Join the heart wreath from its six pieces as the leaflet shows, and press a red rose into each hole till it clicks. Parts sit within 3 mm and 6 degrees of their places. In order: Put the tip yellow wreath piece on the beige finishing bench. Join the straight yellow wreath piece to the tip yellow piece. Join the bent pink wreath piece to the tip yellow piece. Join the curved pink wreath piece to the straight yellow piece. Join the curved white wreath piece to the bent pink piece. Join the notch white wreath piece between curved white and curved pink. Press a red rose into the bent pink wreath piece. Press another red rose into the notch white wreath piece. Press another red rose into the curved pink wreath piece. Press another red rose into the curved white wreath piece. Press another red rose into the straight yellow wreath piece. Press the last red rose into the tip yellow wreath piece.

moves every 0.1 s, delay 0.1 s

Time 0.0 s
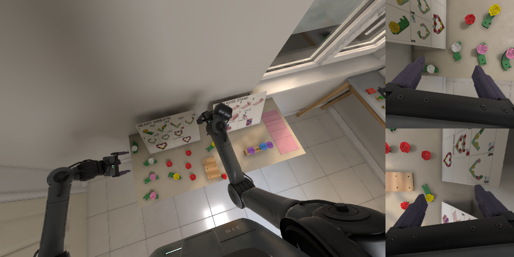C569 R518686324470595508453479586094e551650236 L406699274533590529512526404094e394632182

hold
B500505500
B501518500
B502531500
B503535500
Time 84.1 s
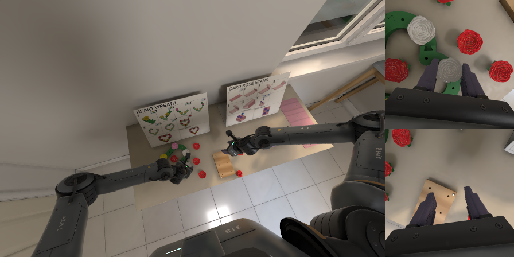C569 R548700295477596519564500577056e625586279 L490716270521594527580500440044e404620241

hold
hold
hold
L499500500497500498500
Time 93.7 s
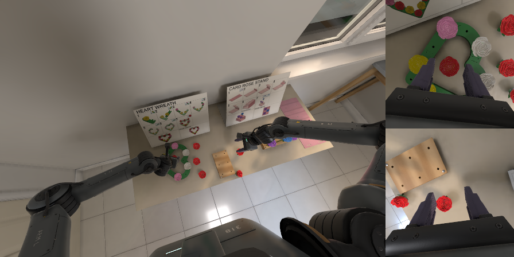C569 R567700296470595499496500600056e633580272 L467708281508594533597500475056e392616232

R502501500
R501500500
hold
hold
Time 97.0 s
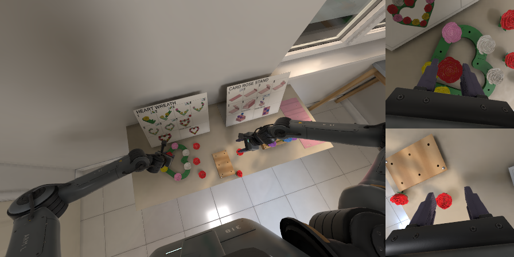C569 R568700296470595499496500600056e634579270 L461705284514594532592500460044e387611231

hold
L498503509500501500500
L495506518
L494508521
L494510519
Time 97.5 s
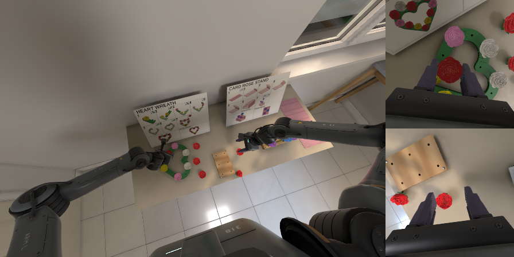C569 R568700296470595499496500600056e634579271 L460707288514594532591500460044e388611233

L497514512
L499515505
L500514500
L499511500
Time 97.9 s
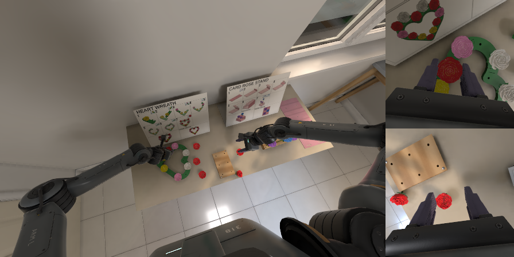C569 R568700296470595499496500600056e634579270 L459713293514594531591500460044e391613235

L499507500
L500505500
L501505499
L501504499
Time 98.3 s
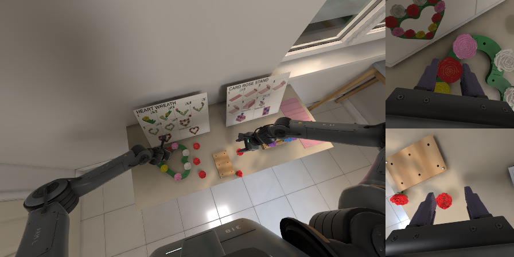C569 R568700296470595499496500600056e634579271 L458716293514594532591500460044e392614235

hold
hold
hold
L500502500
L500505500
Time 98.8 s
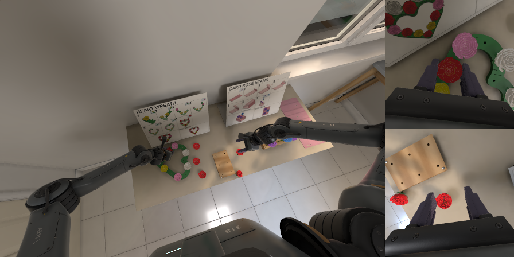C569 R568700296470595499496500600056e634579270 L459717293514594532591500460044e392615235

L500506500
L500506500
L500507500
L499508499
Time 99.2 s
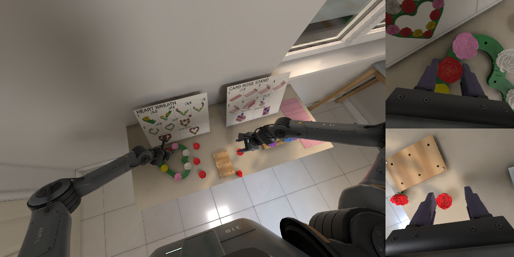C569 R568700296470595499496500600056e634579271 L459718293514594532592500460044e393615235

L499508500
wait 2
L499503500500500500500
L499498500
L499497500
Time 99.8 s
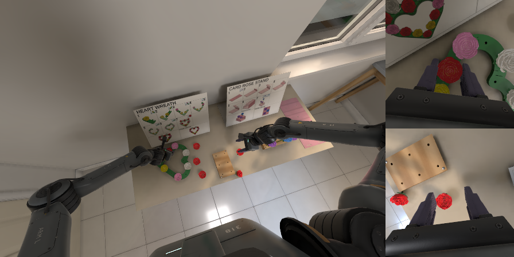C569 R568700296470595499496500600056e634579271 L459719293514594532592500460044e392615234

hold
hold
R500500500
hold
L500502500
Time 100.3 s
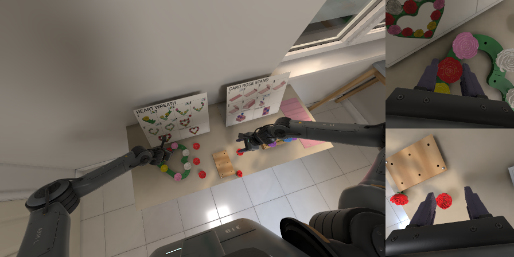C569 R568700296470595499496500600056e634579270 L458718293514594532591500460044e392615234

L501503500
L501502500
L500501500
hold
hold
L500501500500500500522
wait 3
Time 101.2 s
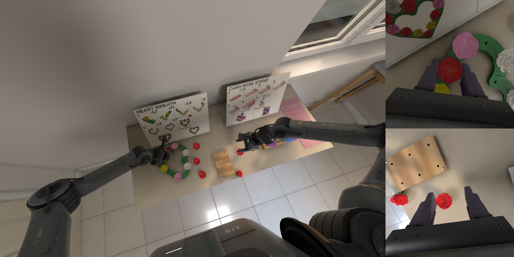C569 R568700296470595499496500600056e634579271 L459719293514594532592500460044e392615234

hold
hold
hold
hold
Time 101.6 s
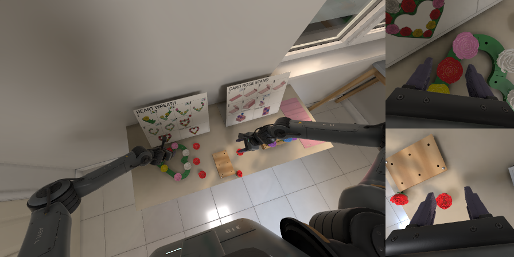C569 R568700296470595499496500600056e634579271 L459719293514594532591500460066e393615234

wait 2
L500489500
L502478501
L513475504498500501500
L527478505496500502500e517496523
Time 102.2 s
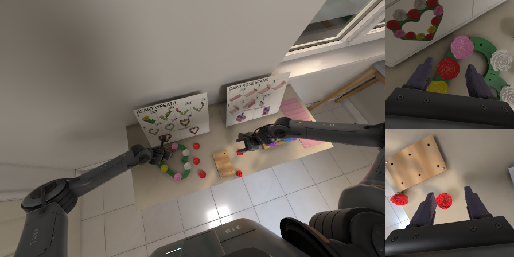C569 R567700296470595499496500600056e634579271 L459713293514594532592500460066e391613234

L541487508495500502500
L547496510494500502500
L550500510495500502500
L550500510495500503500
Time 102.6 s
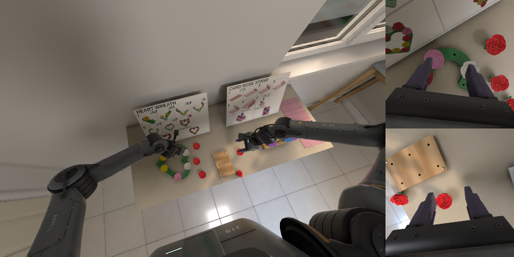C569 R568700296470595499496500600056e634579270 L478708297511596525591499459066e404614246

L547501509495500503500
L544500509496500502500
L534500506496500502500
L524500504497500501500
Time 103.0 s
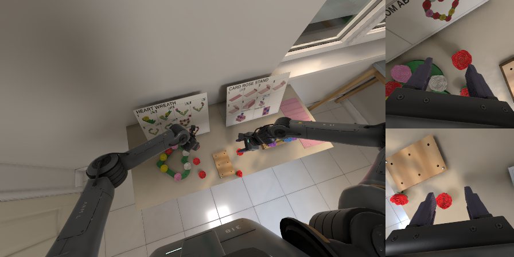C569 R568700296470595499496500600056e634579270 L498708301508598518591500459066e427616255

L514500503
L507500502
hold
hold
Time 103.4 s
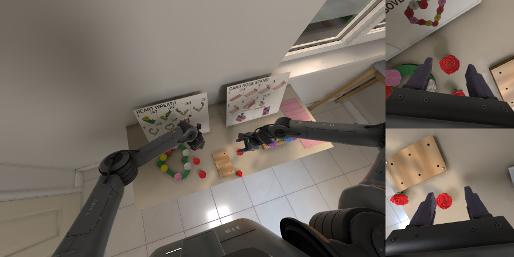C569 R568700296470595499496500600056e634579271 L504708302507598516591500460066e436616258

hold
L500509500
L501519500
L502522500
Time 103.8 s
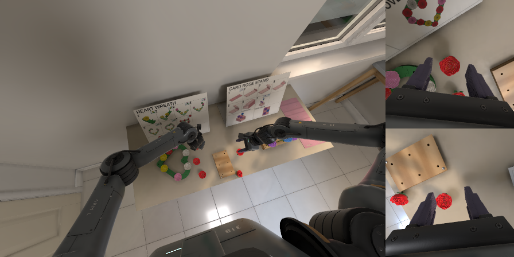C569 R568700296470595499496500600056e634579270 L504711302507598516591500460066e437617257

L501520500
L499514500
L499507500
L501503500
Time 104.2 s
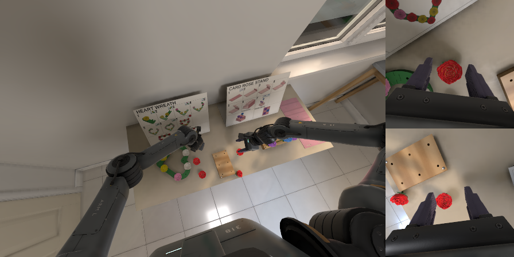C569 R568700296470595499496500600056e634579270 L504718302507598516591500459066e440619256

hold
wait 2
L499500500500500500460
L500500500500500500460
L500500500500500500460
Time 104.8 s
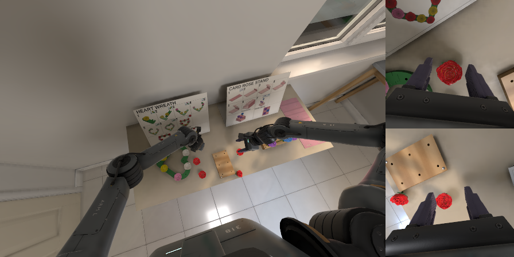C569 R568700296470595499496500600056e634579270 L504719302507598516591500460066e440619256

hold
L500500500500500500460
L500500500500500500460
L500500500500500500490
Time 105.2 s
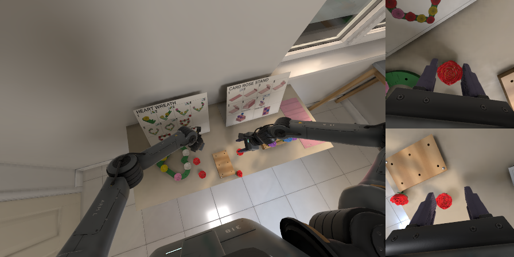C569 R568700296470595499496500600056e634579270 L504719302507598516591500460046e440619256

L500500500500500500490
L500494500500499500490
L499484500500498500500
L495476495500495500500
L489470486499490500500
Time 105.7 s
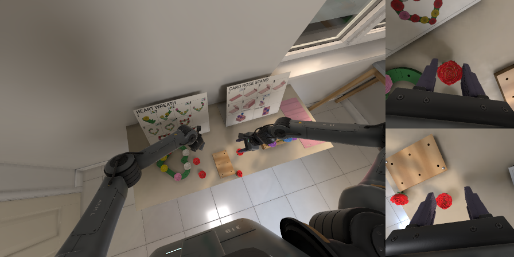C569 R568700296470595499496500600056e634579270 L504714302507598516592500462046e439619256

L482475476500487501500
L475487467500486501500
L473497462499486500500
L474500463499487500500
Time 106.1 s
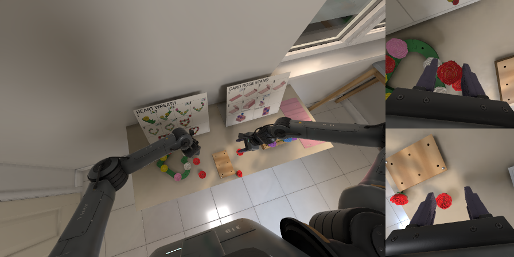C569 R568700296470595499496500600056e634579270 L495705290504598518598500481046e426620253

L478501470500489500500
L483501477500491500500
L489501484500494500500
L494500492
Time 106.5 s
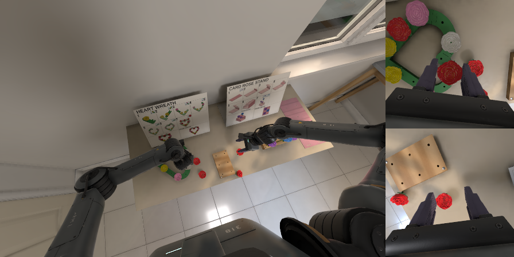C569 R568700296470595499496500600056e634579270 L486705278501598518600499497046e415623245

L497501497
L499501499
hold
hold
L494505505
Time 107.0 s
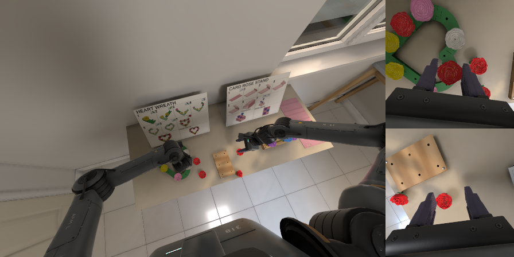C569 R568700296470595499496500600056e634579270 L485705276501598518600500497046e414624244

L489511510
L491515509500499500500
L495517505
L499515501500500499500
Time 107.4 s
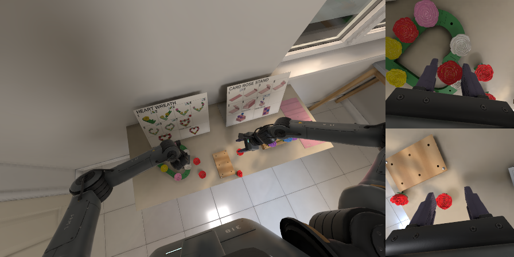C569 R567700296470595499496500600056e634579270 L481710279500598518600500498046e412624243

L500512500
L499510500
L500507500
L500504500
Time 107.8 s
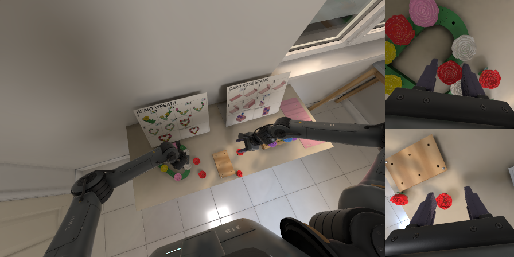C569 R568700296470595499496500600056e634579270 L481716280501598518600499498046e412625242

L500503500
L500502500
hold
hold
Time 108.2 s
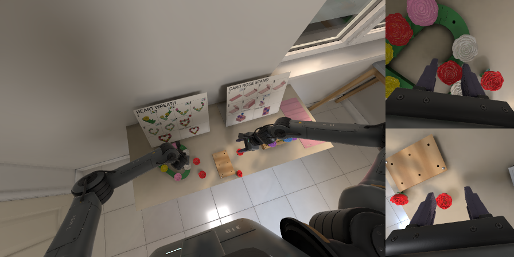C569 R568700296470595499496500600056e634579270 L481717280501598518600499498046e413625241

L500502500
L500505500
L500506500
L500506500
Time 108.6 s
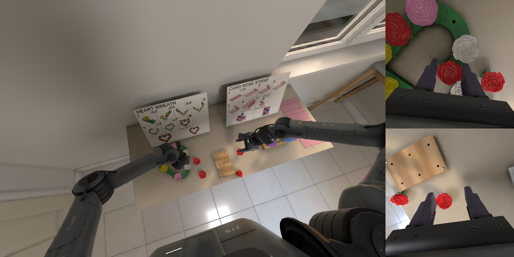C569 R567700296470595499496500600056e634579270 L481718280501598518600499498046e413625241

L500507500
L500508500
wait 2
L500503500
L500498500
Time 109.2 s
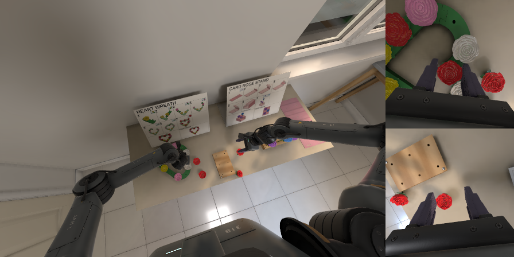C569 R567700296470595499496500600056e634579271 L481718280501598518600499498046e413625241

L500497500
hold
hold
hold
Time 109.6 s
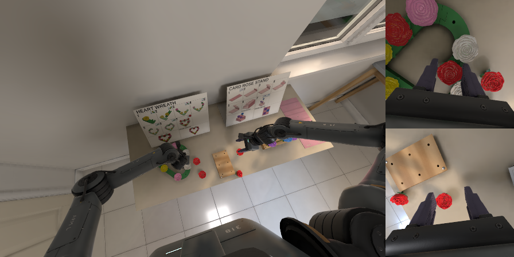C569 R568700296470595499496500600056e634579270 L481717280501598518600499498046e413625241

L500502500
L500503500
hold
L500501500
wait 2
L500501500500500500520
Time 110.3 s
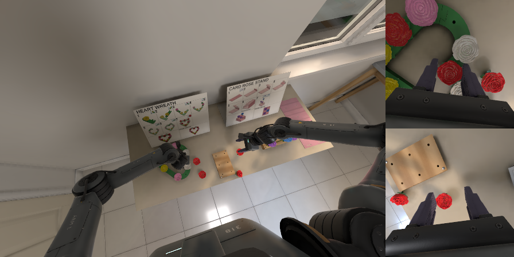C569 R568700296470595499496500600056e634579270 L481718280501598518600499498046e413625241

hold
hold
hold
hold
hold
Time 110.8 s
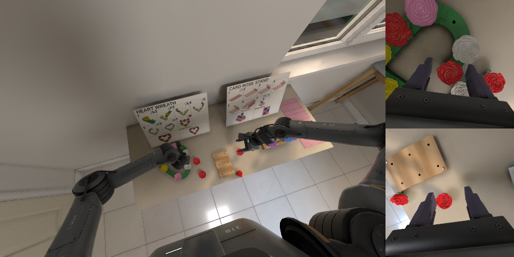C569 R568700296470595499496500600056e634579270 L481718280501598518600499498066e413625241

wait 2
L501491500500502500500
L502481499501505500500
L507477496502509500500
L513479490502513500500
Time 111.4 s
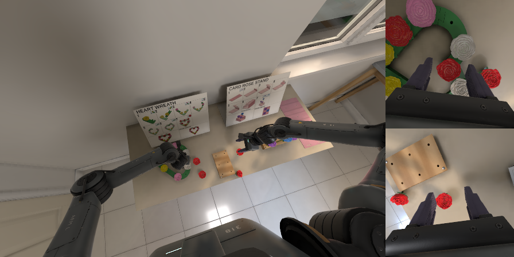C569 R568700296470595499496500600056e634579270 L482714280502598518600499494066e412624242

L521487485503516500500
L525495483503517500500
L526499481502516499500
L526500481502516499500
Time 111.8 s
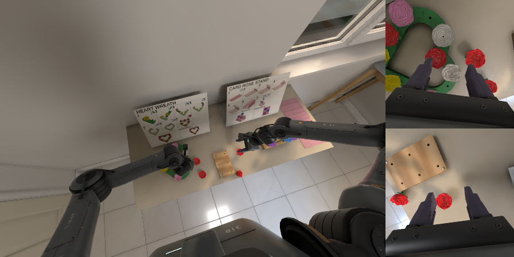C569 R568700296470595499496500600056e634579270 L490708274506597522596500471066e413623244

L526500480503516499500
L526500480503516498500
L526500481502516498500
L525499482502515499500
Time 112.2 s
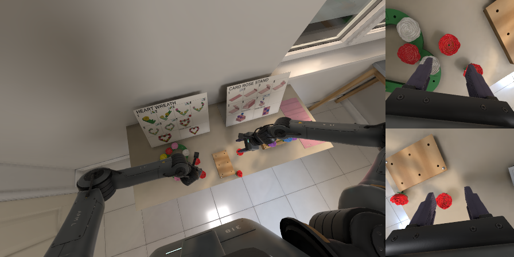C569 R568700296470595499496500600056e634579270 L501708265514596523586500449066e416624245

L522500484502513499500
L517500486501511498500
L510500492501506499500
L505500497501502500500
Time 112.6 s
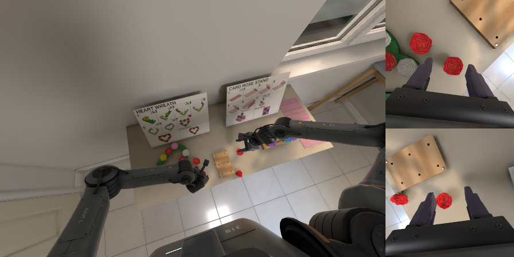C569 R568700296470595499496500600056e634579270 L511708258520595522573500432066e421624247

L503500498500501499500
hold
L499500500
hold
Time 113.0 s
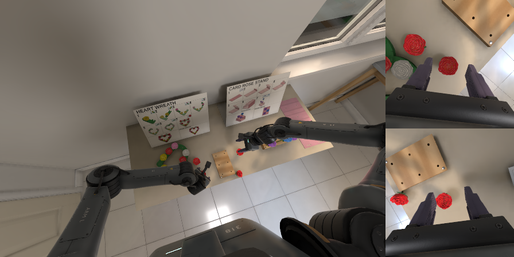C569 R568700296470595499496500600056e634579270 L512708257522595522572500430066e421624247

L500501500
L500509500
L500518499
L500521499
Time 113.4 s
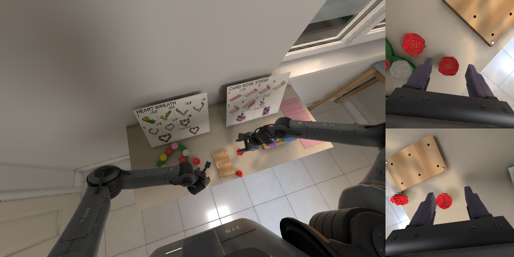C569 R568700296470595499496500600056e634579270 L512711257522595522572500431066e422624247

L500520500
L500514500500500500500
L500507500
L500503500
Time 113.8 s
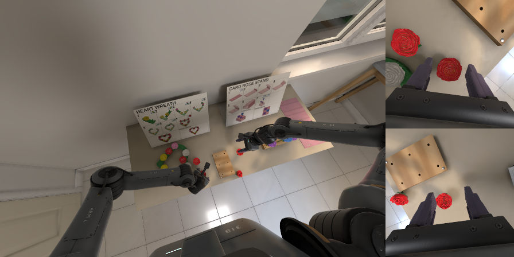C569 R568700296470595499496500600056e634579270 L512718256521595522572500431066e423626246

hold
L500500500
hold
L500500500500500500460
L500500500500500500460
L500500500500500500460
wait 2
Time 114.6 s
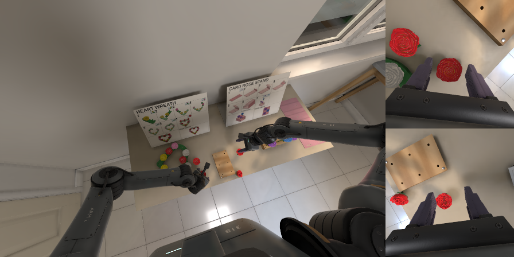C569 R568700296470595499496500600056e634579270 L512719256522595522572500431066e423626246

L500500500500500500460
L500500500500500500490
L500500500500500500490
L500498500500500500490
L499488500
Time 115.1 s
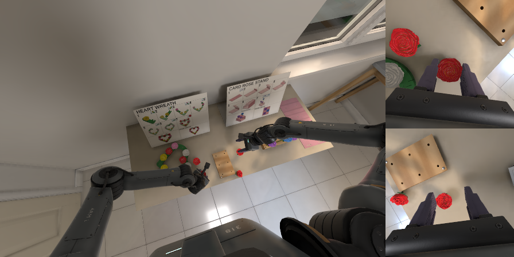C569 R568700296470595499496500600056e634579270 L512719256522595522572500431044e423626246

L497478499500499500500
L486472495500498500500
L474471490500497500500
L464481486500497501500
